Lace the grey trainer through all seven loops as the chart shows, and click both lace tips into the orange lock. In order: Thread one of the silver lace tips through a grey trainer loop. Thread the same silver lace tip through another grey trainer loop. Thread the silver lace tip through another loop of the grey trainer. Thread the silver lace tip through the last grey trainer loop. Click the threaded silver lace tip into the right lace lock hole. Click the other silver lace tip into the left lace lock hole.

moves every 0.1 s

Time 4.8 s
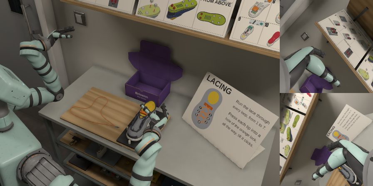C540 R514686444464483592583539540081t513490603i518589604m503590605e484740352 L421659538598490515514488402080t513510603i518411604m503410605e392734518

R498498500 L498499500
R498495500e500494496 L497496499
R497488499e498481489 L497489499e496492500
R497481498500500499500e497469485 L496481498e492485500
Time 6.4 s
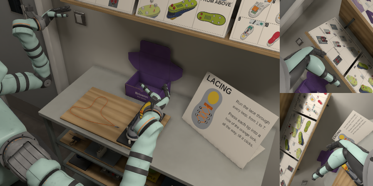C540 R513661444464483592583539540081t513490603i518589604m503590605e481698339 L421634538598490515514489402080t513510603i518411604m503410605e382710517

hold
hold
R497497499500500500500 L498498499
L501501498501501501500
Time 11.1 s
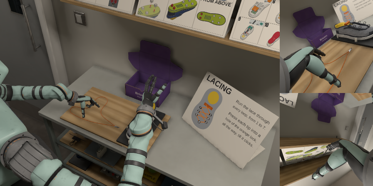C540 R520672462562437547457523588081t513490603i518589604m503590605e482713352 L435766518531592479428508431060t513511603i513411604m505464563e330734518

R506565532517492584500e502512523
R496573533514494585500e503508523
R485574531511497583500e504505523
R475569528508500579500e505501523
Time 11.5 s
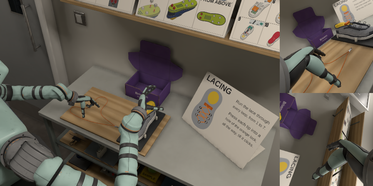C540 R518708476582532548472449581081t513490603i518589604m503590605e483718363 L435766518531592478428508431060t513511603i513411604m505464563e330734518

R467560524505504575500e506497523
R463549519502507569500e507493523
R462539513499510562500e507491521
R462530509497512554500e507491519
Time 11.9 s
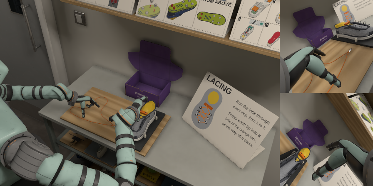C540 R502729484530585543531448580081t513490603i518589604m503590605e485717373 L435766519531592478428508431060t513511603i513411604m505464563e330734518

R464523505495512546500e506491518
R468517502493512538500e505492515
R473511500493510530500e504492513
R479507499494508523500e503494510
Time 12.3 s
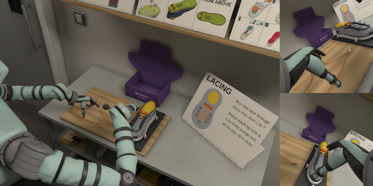C540 R485739485479592533568489572081t513490603i518589604m503590605e487714379 L435766519532592478428508431060t513511603i513411604m505464563e330734518

R485504499495506516500e502496508
R492501499497503508500
R497499499499501503500
R499499499
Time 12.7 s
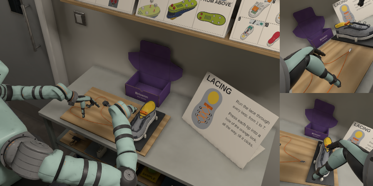C540 R482740485470590531572500569081t513490603i518589604m503590605e487713381 L435766519532592478428508431060t513511603i513411604m505464563e330734518

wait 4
R499497499
hold
hold
R499498499
hold
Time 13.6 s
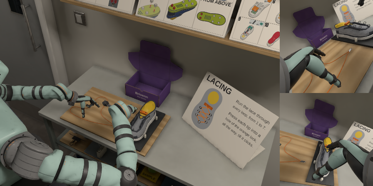C540 R482740484470590531572500569081t513490603i518589604m503590605e487713381 L435766519532592478428508431060t513511603i513411604m505464563e330734518

hold
Rm500499500
Ri498500500m500487500
Ri497500500m500460488
Ri496500500m501454471
Ri497500500m502465461
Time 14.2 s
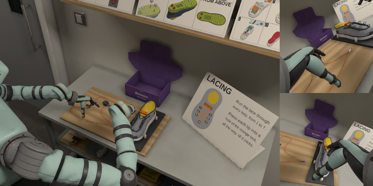C540 R482740484470590531572500569068t513490603i515589604m503552594e487713381 L435766519532592478428508431060t513511603i513411604m505464563e330734518

Rm502484469
Ri499500500
hold
hold
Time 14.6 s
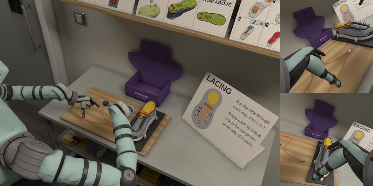C540 R482740484470590531572500569061t513490603i513589604m505536563e487713381 L435766519532592478428508431060t513511603i513411604m505464563e330734518

B501497502
B503490506
B506479513
R503500496500500500500 B509468520
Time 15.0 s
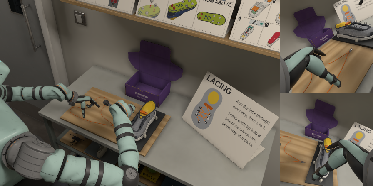C540 R483739485470591530570500571061t513490603i513589604m505536563e492713381 L435766518533592479430508429060t513511603i513411604m505464563e332734514

B513458525
B516450529
B517445533
B518441536
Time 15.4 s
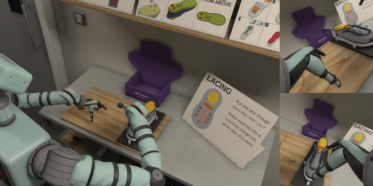C540 R496740483468591528565500576061t513490603i513589604m505536563e515713381 L446766513533592482435508424060t513511603i513411604m505464563e344734500

B519440537
B519441537
B518443535
B516448531
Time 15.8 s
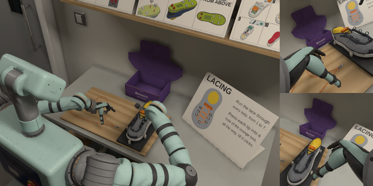C540 R514740485465591523555500584061t513490603i513589604m505536563e542713385 L460766507535592486445508417060t513511603i513411604m505464563e358734484

B513455527
B511464522
B508474516
B504485509
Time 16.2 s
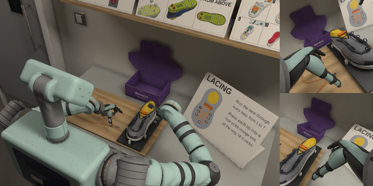C540 R525740486463590521549500587061t513490603i513589604m505536563e559713389 L469766505536593488451508413060t513511603i513411604m505464563e368734474

hold
hold
hold
hold
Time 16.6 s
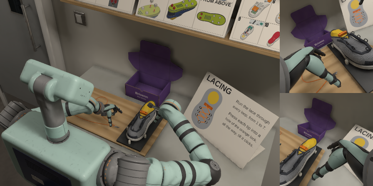C540 R524739486463591520548500588061t513490603i513589604m505536563e560713389 L469766505537592489452508413060t513511603i513411604m505464563e369734474

hold
R502499499
hold
hold
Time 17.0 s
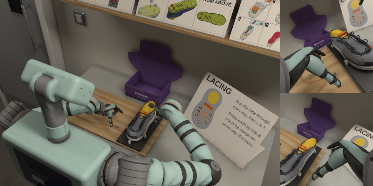C540 R525740486463591521548500588061t513490603i513589604m505536563e560713389 L470766505536592489452508413060t513511603i513411604m505464563e369734474

hold
hold
hold
hold
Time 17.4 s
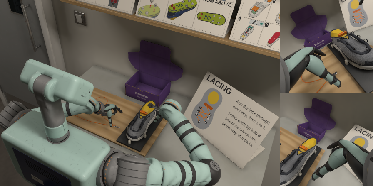C540 R525739486463591521548500588061t513490603i513589604m505536563e560713389 L469766505537592489452508413060t513511603i513411604m505464563e369734474

hold
hold
R494501502498500500500t500503501i500496501 L495504502499500501500t500496501i500504501
R488505506496500501500t500508501i500491500 L489509506499500502500t500492501i500509500
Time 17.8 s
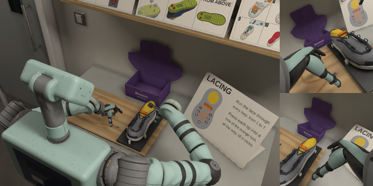C540 R525740486463591520548500587060t513490603i513589604m505536563e559713391 L469766505536592488452508413060t513511603i513411604m505464563e369734474

R483507508494500501500t500511497i500489496 L485513510499500502500t500489497i500511496
R481508510493499501500t500512492i500487488 L484516511498500502500t500488491i500513489
R481509510493499502500t500511487i500489487 L484516510497499503500t500488487i500511488
R482508509494500502500t500510489i500490491 L485514509498499503500t500490489i500510491
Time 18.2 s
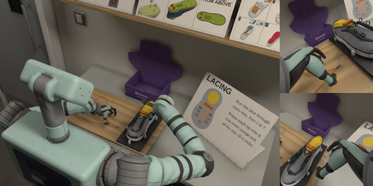C540 R516745491461591510547511587036t513505597i513570595m505536563e555713399 L462774510532593485452503412035t513494597i513430595m505464563e365733474

R485506507495500501500t500511493i501490497 L488511507499500502500t500489494i500509496
R489505504496500500500t500510497i501490500 L492507504499500502500t501490498i501509499
R494502501498500500500t501510499i501488500 L496502501t501489499i501511500
Rt501510500i501490500 Lt501491499i501511500
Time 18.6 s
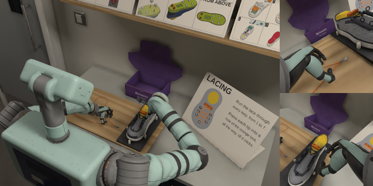C540 R511747493460591504547517586017t513517591i514558592m505536563e552713405 L458778513530594484452500412017t514482591i514441592m505464563e364732474

Rt501507500i501495500 L500498499i501505500
Rt501505500i501496500 Lt501496500i501504500
Rt500503500i500499500 Lt500496500i500501500
Rt500497499i501496499m500500499 Lt499504500i500504499m500500499
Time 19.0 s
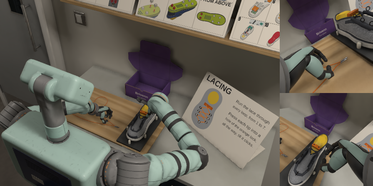C540 R511747493460592504547517586006t515525591i515552592m505536563e552713405 L458778513530594484452500412006t515475591i515448592m505464563e364732474

Rt500498500i500499500 Lt500502500i500502500
Rt501503500 Lt500498500i500501500
Rt500504500 L501499498
Rt500501500m500500501 L502499498t500496500m500500501
